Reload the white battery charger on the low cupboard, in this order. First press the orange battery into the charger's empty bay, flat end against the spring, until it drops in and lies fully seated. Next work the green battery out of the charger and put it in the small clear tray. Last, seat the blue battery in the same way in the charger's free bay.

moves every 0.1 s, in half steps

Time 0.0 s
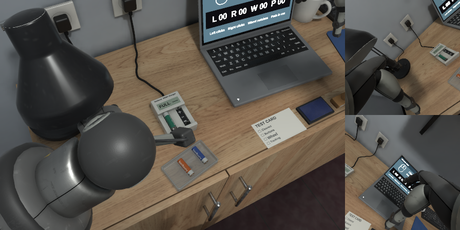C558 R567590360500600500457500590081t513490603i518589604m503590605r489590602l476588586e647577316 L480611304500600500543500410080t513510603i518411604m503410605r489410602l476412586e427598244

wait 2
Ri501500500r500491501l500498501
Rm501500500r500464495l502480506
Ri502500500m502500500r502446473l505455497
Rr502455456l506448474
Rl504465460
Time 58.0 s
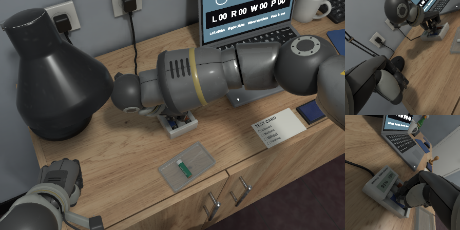C558 R501661347500600500588500547000t513536604i520542605m505540603r492534551l482534546e553590329 L457640296499599510507510401000t518463567i515460605m505463563r491466556l481467550e420589199

R497496499
R499488498
R504468501t501509497m500497499
R513452502500496500500l500500499
R535448506500486500500t500496501i501507502m501509502r500500501l501500500
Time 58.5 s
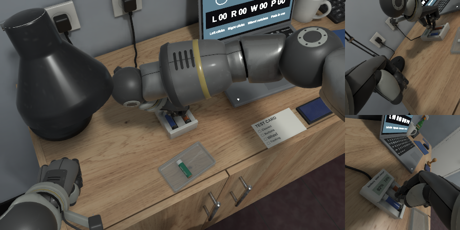C558 R502654347500600500588500548000t513537604i520542605m505542605r492534551l482534546e556587331 L457640296499599511507511401000t518463567i515460605m505463563r491466556l481467550e420589199

R559452509500476500500t499471503i503527504m502531504r500500502l501499502e571456534
R579458511500470500500t499455500i500543500m502541502e590452535
R588462512500468500500t500458498i499538498m499538499r500500502l500499502e601456529
R590466512500466500500i498524496m498523496r500500502e607460521
R585470511500468500500i498510497l500500501e602464512
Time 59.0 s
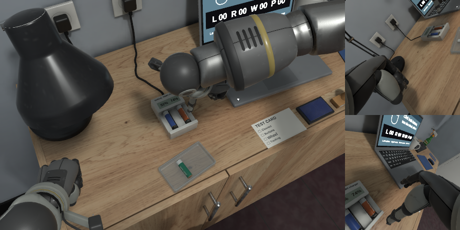C558 R522643350500600500571500571080t513493604i521585606m506586607r492534554l482533548e581575339 L457640296499599510507511401000t518463567i515460605m505463563r491466556l481467550e420589199

R566476509499474498500r500500502l500500501
R544484507499482498500l500500501
R522492504l500500501
R507498502498498501500
hold
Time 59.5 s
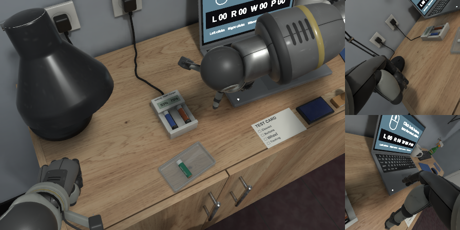C558 R533639352500600500560500580081t513490603i520590604m505590605r492534555l482533550e594571340 L457640296499599510507510401000t518463567i515460605m505463563r491466556l481467550e420589199

hold
hold
hold
hold
hold
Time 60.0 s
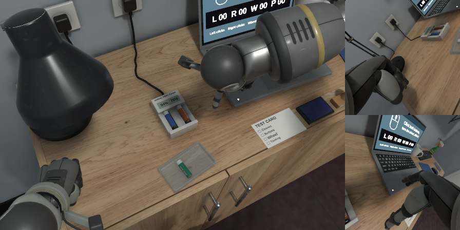C558 R533639352500600500560500580081t513490603i520590604m505590605r492534556l482533550e594571340 L457640296499599510507510401000t518463567i515460605m505463563r491466556l481467550e420589199

hold
hold
hold
hold
hold
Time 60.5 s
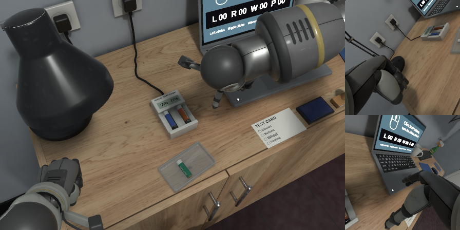C558 R533639352500600500560500580081t513490603i520590604m505590605r492534556l482533550e594571340 L457640296499599510507510401000t518463567i515460605m505463563r491466556l481467550e420589199

hold
hold
hold
hold
hold
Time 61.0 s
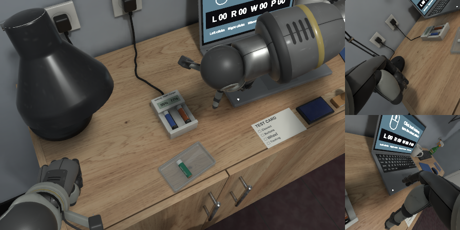C558 R533639352500600500560500580081t513490603i520590604m505590605r492534556l482533550e594571340 L457640296499599510507510401000t518463567i515460605m505463563r491466556l481467550e420589199

done
